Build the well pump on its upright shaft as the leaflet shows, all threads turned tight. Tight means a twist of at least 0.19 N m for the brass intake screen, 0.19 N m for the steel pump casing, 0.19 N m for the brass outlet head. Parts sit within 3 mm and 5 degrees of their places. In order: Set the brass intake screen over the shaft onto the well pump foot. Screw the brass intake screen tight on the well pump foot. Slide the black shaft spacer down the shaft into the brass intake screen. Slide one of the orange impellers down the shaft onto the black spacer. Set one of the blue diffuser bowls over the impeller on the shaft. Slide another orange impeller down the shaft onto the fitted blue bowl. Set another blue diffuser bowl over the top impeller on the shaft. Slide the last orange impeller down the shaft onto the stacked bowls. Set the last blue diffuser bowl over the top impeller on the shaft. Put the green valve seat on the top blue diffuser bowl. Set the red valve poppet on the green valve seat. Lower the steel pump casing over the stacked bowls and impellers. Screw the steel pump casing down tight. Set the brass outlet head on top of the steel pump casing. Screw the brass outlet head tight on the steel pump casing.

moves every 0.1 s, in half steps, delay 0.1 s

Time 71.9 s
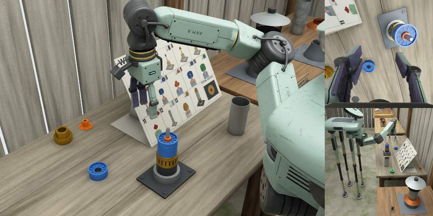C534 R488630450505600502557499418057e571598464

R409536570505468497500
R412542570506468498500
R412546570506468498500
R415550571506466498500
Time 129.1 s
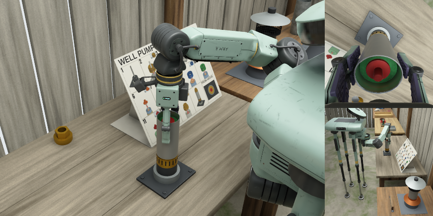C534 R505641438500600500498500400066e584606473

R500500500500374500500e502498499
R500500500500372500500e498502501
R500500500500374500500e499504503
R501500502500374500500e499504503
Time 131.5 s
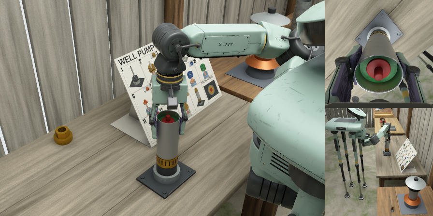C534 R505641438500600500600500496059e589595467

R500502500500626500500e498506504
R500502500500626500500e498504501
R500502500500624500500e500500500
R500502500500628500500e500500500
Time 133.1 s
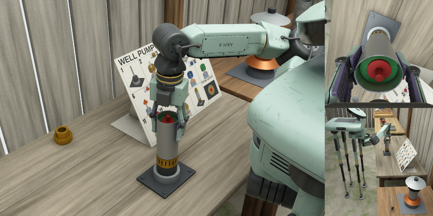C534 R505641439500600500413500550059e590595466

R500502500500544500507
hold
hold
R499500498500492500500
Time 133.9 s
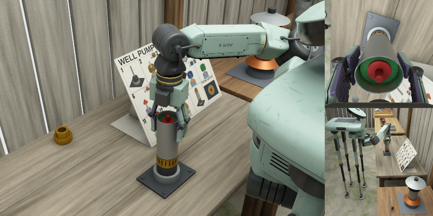C534 R505641438500600500406500535066e589596467

R500500500499374498500e469552530
R500500500499372498500e488516510
R500500500500372500500e500498500
R500500500501372502500e501496497
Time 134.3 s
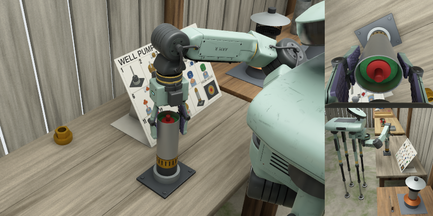C534 R505641438500600499414500450066e584607473

R500500500500372500500e500498500
R500500500500372500500e498502501
R500502500500374500500e498504501
R500500500500374500500e500500500
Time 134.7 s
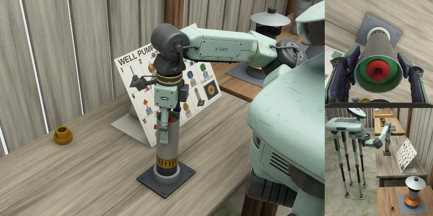C534 R505641438500600500496500400066e584607474

R502500499500370500500e500500500
R500500500500370500500e502498499
R500500500500374500500e504498499
R500500500500374500500e507492496
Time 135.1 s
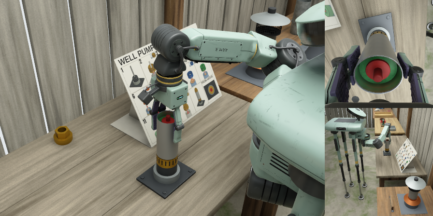C534 R505641438500600500576500435066e584607473

R500500500500372500500e507492496
R500500500500372500500e503496498
R500500500500374500500e500500500
R500500500500374500500e499504503
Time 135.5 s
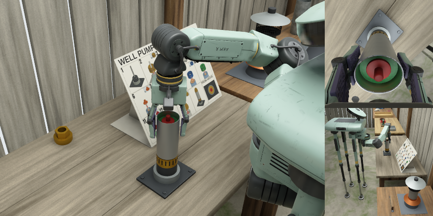C534 R505641438500600500600500508066e584606473

R501500502500398500500e501496497
R500500500500426500483e498502501
R500500500500458500500
hold
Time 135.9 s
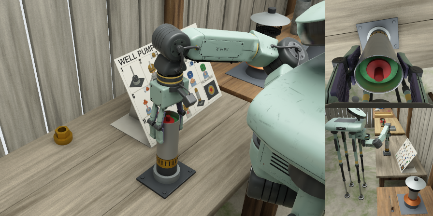C534 R505641438500600500574500567062e584606473

hold
hold
hold
R498500501500508500500
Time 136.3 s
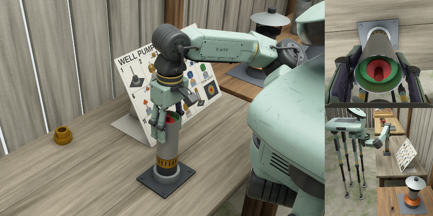C534 R505641438500600500572500569059e584607473

R500500500500540500500
R500500500500578500500e526448471
R500500500500608500500
R500500500500622500500e522450468
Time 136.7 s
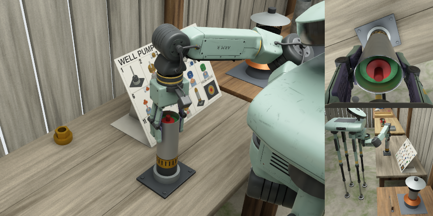C534 R505641438500600500592500539059e586602471

R500500500500626500500e507482488
R500500500500628500500e499498498
R500500500500630500500e497500499
R500500500500628500500e500500500
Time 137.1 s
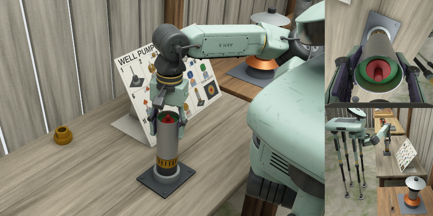C534 R505641438500600500589500454059e589596467

R500500500500626500500e499498498
R500500500500626500500e497504502
R500500500499626498500e497504502
R502500499499628498500e498500501
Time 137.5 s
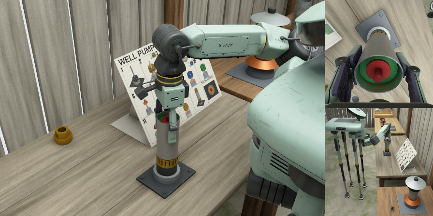C534 R505641438500600500509500400059e589596467

R502500499500630500500e501494497
R502500499500626500500e501494497
R502500499499628498500e498502501
R502500499499626498500e497506502
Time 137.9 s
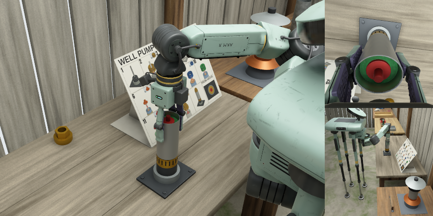C534 R505641438500600500436500424059e589596467

R502500499500628500500e497504502
R501500497500628500500e498500501
R501500497500626500500e498500501
R501500497500622500500e504488492
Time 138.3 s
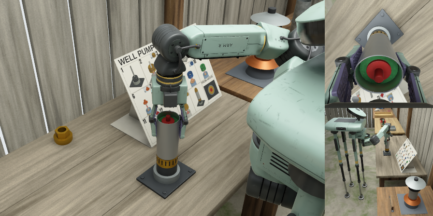C534 R505641439500600500400500504059e589596467

R501500497500602500500e504494495
R499500498500576500500
R499500498498542501500e504494495
hold
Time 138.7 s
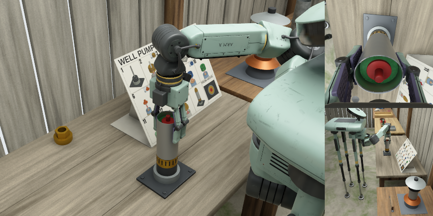C534 R505641439500600500422500563059e590594466

hold
hold
R499500498500498500510
R499500498500498500507
hold
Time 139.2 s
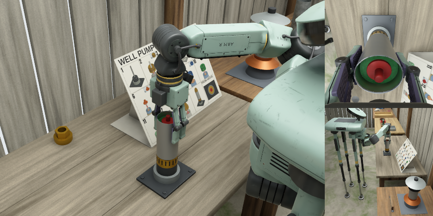C534 R505641439500600500425500566059e590594466

hold
R500500500498494501500
R500500500500460500500
R500500500500422500500
